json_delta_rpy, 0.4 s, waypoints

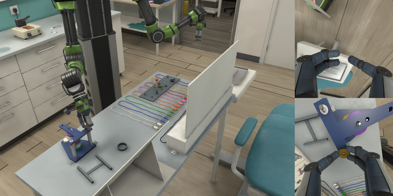R 576 -377 137, -1 1 -100, -100 -6 1, 15, tips 0 -19 143, 12 14 145, -12 13 145. L 163 709 181, 0 0 -100, -60 80 0, 17, tips 0 18 130, 12 -17 131, -12 -16 130. Base. Camera 1532 -634 909, -71 44 -55, 55 84 -3

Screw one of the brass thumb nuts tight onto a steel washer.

{"right": {"position": {"x": 0.3, "y": -0.6, "z": 0.7}, "rotation": {"roll": -0.1, "pitch": -0.3, "yaw": 12.5}, "grip": 0.16, "thumb": {"thumb_x": 0.0, "thumb_y": -2.4, "thumb_z": 0.2}, "index": {"index_x": 0.0, "index_y": 2.3, "index_z": 0.3}, "middle": {"middle_x": 0.0, "middle_y": 2.4, "middle_z": 0.3}}, "left": {"position": {"x": -0.9, "y": 0.4, "z": -0.1}, "rotation": {"roll": -0.2, "pitch": 0.3, "yaw": -0.4}, "thumb": {"thumb_x": 0.0, "thumb_y": -0.6, "thumb_z": 0.0}, "index": {"index_x": 0.0, "index_y": -0.5, "index_z": 0.0}, "middle": {"middle_x": 0.0, "middle_y": -0.1, "middle_z": -0.1}}, "base": {"forward": 0.2, "left": -0.5, "turn_left": 0.0}}
